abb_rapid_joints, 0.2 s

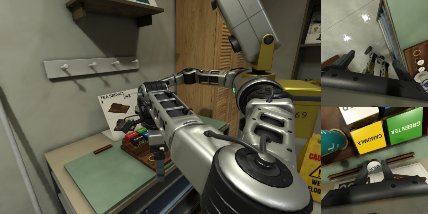R joints 94 20 -113 54 -74 75 61, 586 -182 91, 0 0 -100, 50 87 0, 37. L joints 84 78 -72 130 96 -99 79, 321 294 198, 0 0 -100, 44 -90 0, 110. Torso joints 456. Base. Camera 169 664 501, 33 -89 -31, -94 -33 -4
T_ROB_R: MoveAbsJ [93.5,20.5,-112.5,54.0,-74.4,74.7,60.6], vmax, fine, tool0;
T_ROB_R: g_MoveTo 37.3;
T_ROB_L: MoveAbsJ [83.7,77.6,-72.5,130.1,96.3,-99.3,79.2], vmax, fine, tool0;
T_ROB_L: g_MoveTo 109.5;
Set_torso [455.8];
Set_base [0.0,0.0,0.0];

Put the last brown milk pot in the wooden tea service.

T_ROB_R: MoveAbsJ [98.7,20.8,-111.3,61.0,-73.8,78.4,61.7], vmax, fine, tool0;
T_ROB_R: g_MoveTo 36.0;
T_ROB_L: MoveAbsJ [83.6,77.6,-72.4,130.1,96.3,-99.3,79.1], vmax, fine, tool0;
T_ROB_L: g_MoveTo 110.0;
